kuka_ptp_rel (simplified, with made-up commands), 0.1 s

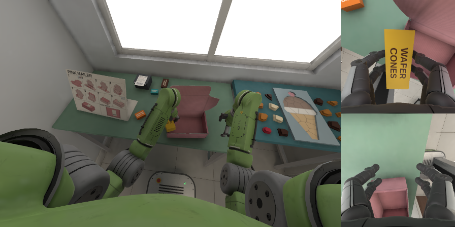R joints 13 -37 94 51 128 137 -65, 433 -278 924, 0 -1 -100, -100 0 0, 81, tips 19 -49 147, 18 48 147, -18 49 147, -18 -49 147. L joints -25 -31 83 61 121 138 -95, 443 60 931, 12 6 -99, 41 -91 0, 48, tips 19 33 146, 18 -31 146, -18 -32 147, -18 33 147. Torso joints 727. Base. Head 6 58. Camera 101 7 1560, 53 6 -85, 11 -99 0

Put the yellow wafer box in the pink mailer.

R: GRIP(82.0)
L: PTP_REL {A1 -2.44, A2 3.92, A3 -1.76, A4 -2.64, A5 0.72, A6 -1.09, A7 -0.42}
L: GRIP(33.6)
